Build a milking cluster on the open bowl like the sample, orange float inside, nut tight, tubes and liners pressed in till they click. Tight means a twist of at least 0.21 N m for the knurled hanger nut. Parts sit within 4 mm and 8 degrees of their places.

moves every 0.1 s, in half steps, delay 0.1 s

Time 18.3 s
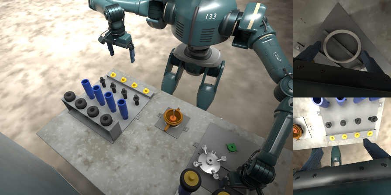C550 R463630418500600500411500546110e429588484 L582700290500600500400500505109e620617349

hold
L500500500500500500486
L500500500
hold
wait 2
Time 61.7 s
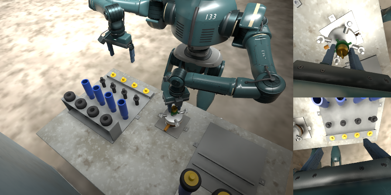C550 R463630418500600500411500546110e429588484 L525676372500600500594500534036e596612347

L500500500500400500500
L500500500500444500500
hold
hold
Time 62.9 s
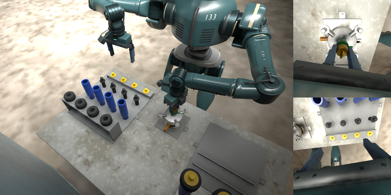C550 R463630418500600500411500546110e429588484 L526676372500600500580500560029e597613348

L500500500500616500500
L500500500498616499500e494478498
L500500500498616499500
L500500500498616499500
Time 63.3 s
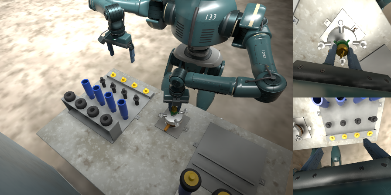C550 R463630418500600500411500546110e429588484 L526676372500600500598500482029e596610347

L500500500501616498500
L500500500499616497500
L500500500498616499500
L500500500498616499500
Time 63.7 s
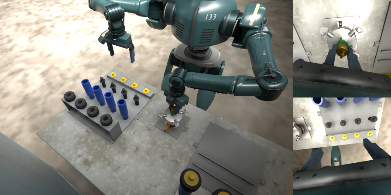C550 R463630418500600500411500546110e429588484 L526676372500600500554500416029e596608347

L500500500498616499500
L500500500498616499500
L500500500498616499500
L500500500498616499500e491484501
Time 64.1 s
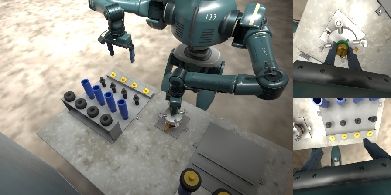C550 R463630418500600500411500546110e429588484 L526676372500600500474500403029e595606347

L500500500498616499500
L500500500498616499500
L498500499498616499500
L498500499498616499500
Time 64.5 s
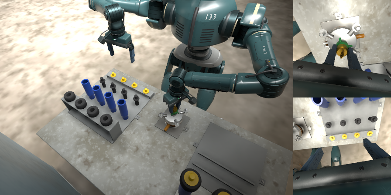C550 R463630418500600500411500546110e429588484 L526676372500600500411500454029e595604347

L498500499498616499500
L498500499498616499500
L498500499498616499500
L498500499501616498500
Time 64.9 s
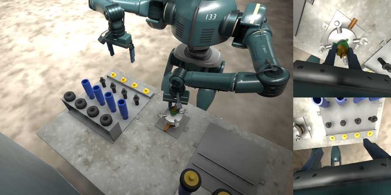C550 R463630418500600500411500546110e429588484 L526676372500600500406500534029e595603347

L498500499499616497500e498488499
L498500499498616499500
L498500499498616499500
L498500499498616499500
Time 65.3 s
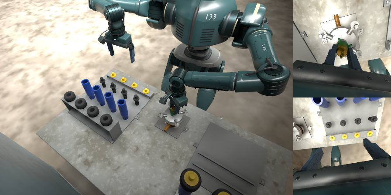C550 R463630418500600500411500546110e429588484 L526676372500600500461500592029e594601347

L498500499498600499500
L498500499498556499500
hold
hold
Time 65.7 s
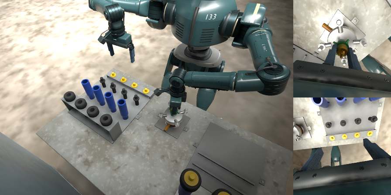C550 R463630418500600500411500546110e429588484 L526676372500600500516500599029e594600347

L498500499500500500510
L498500499500500500508
hold
hold
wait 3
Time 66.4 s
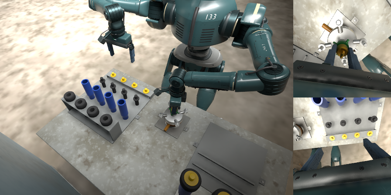C550 R463630418500600500411500546110e429588484 L526676372500600501517499599034e594600347

hold
L500500500500496500500
L500500500500462500500
L500500500499418502500
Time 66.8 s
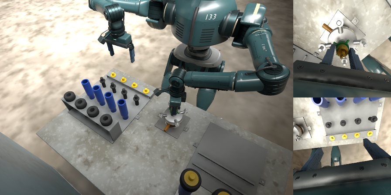C550 R463630418500600500411500546110e429588484 L525676372500600500513500599037e594600347

L500500500499392502500e500500500
L502500501500386500500
L500500500502384501500
L500500500502384501500
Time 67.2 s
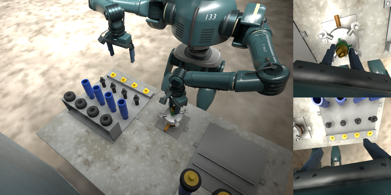C550 R463630418500600500411500546110e429588484 L525676372500600500442500582037e594601347

L500500500500384500500
L500500500500384500500
L499500502499384502500e500502500
L500500500499384502500
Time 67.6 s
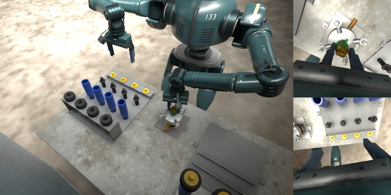C550 R463630418500600500411500546110e429588484 L525676372500600500401500512037e594603347

L500500500501384503500
L500500500502384501500
L502500501502384501500
L500500500500384500500
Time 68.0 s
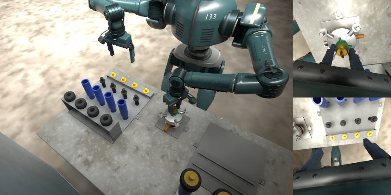C550 R463630418500600500411500546110e429588484 L525676372500600500424500435037e595604347

L500500500500384500500
L500500500499384502500e500502500
L500500500499384502500
L501500498500384500500
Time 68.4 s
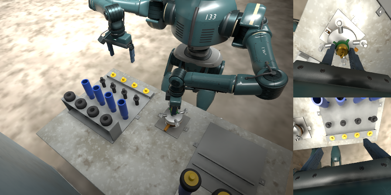C550 R463630418500600500411500546110e429588484 L525676372500600500496500400037e595606347

L501500498502384501500
L500500500501384503500
L500500500500384500500
L500500500500384500500
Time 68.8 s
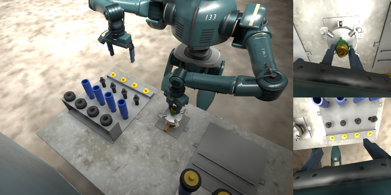C550 R463630418500600500411500546110e429588484 L526676372500600500571500429037e596608347

L500500500500384500500
L502502501500384500500
L500500500499384502500e502506501
L500500500499386502500
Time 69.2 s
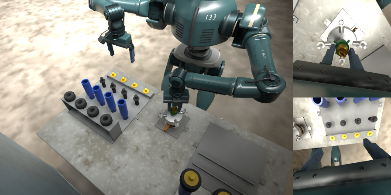C550 R463630418500600500411500546110e429588484 L525676372500600500600500504037e596611347

L500500500500384500500
L500502500502386501500
L500500500502420501500
L500500500500466500500
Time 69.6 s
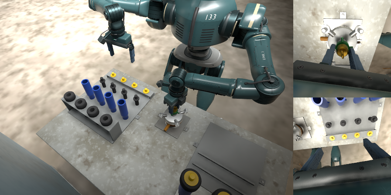C550 R463630418500600500411500546110e429588484 L525676371500600500567500575037e596613348

hold
L500500500500500500489
hold
hold
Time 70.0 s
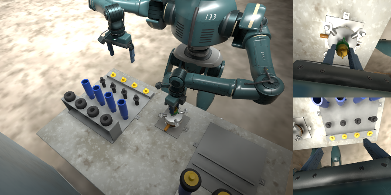C550 R463630418500600500411500546110e429588484 L526676372500600500561500579030e597614348

hold
L500500500500504500500
L500500500500538500500
L498500499500582500500
L498500499498608499500
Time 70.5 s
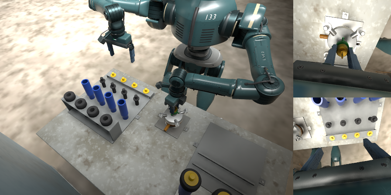C550 R463630418500600500411500546110e429588484 L526676372500600500568500573029e597614348

L500500500498614499500e494480498
L500500500500616500500
L500500500500616500500
L500500500500616500500
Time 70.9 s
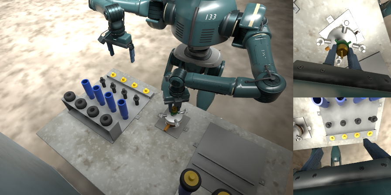C550 R463630418500600500411500546110e429588484 L526676372500600500600500503029e596611347

L500500500498618499500
L500500500499616497500
L500500500499616497500
L500500500500616500500e494484500
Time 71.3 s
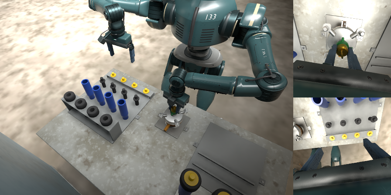C550 R463630418500600500411500546110e429588484 L525676372500600500570500428029e596609347

L500500500500616500500
L500500500498616499500
L500500500498616499500
L500500500498618499500
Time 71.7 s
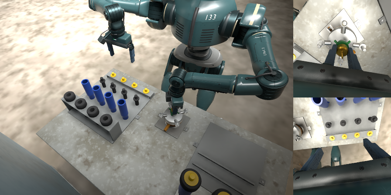C550 R463630418500600500411500546110e429588484 L525676372500600500495500400029e595606347

L500500500498616499500
L500500500498616499500
L500500500499616497500
L500500500501616498500e498486499
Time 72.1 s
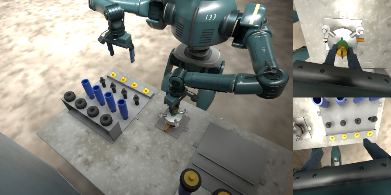C550 R463630418500600500411500546110e429588484 L526676372500600500423500437029e595605347

L498500499500616500500
L498500499500616500500
L498500499498616499500
L498500499498616499500
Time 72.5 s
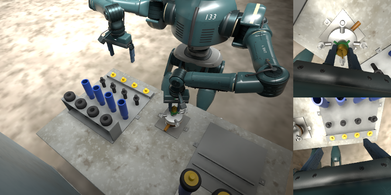C550 R463630418500600500411500546110e429588484 L526676372500600500401500514029e594602347

L498500499498616499500
L498500499499616497500
L498500499499616497500
L498500499498618499500e496488500
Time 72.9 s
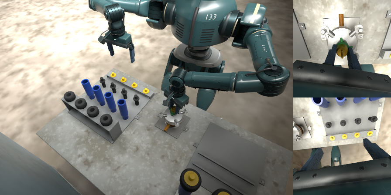C550 R463630418500600500411500546110e429588484 L526676372500600500443500582029e594601347

L498500499500614500500
L498498499500580500500
hold
L498498499500508500500
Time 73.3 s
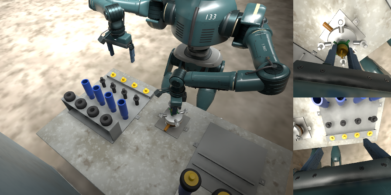C550 R463630418500600500411500546110e429588484 L526677372500600500513500599029e594600347

hold
hold
L498498499500498500508
hold
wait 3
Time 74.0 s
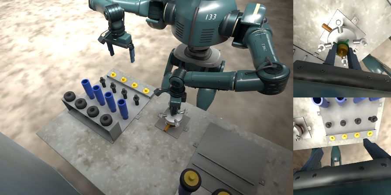C550 R463630418500600500411500546110e429588484 L526677372500600500517500599029e594600347

hold
hold
hold
L500502500500496500500
